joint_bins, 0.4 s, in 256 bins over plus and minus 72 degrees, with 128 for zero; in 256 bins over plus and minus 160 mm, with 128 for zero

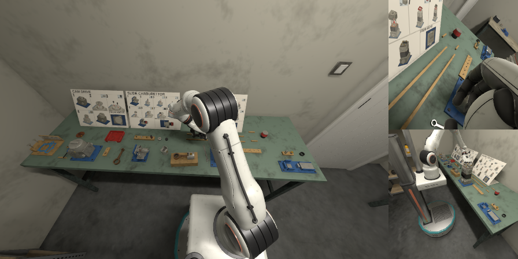R joints -30 38 95 -62 88 107, 574 138 905, -7 -7 -100, 8 -99 7, 13, tips 24 42 154, 25 91 156, 9 61 105, -14 57 94, -30 56 84. Torso joints 569. Base. Head 3 49. Camera 19 162 1632, 65 3 -76, 5 -100 0

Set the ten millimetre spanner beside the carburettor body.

128 129 129 128 126 130 25 128 128 129 128 128 128 128 128 128 128 128 128 128 128 128 128 128 128 128 128 128
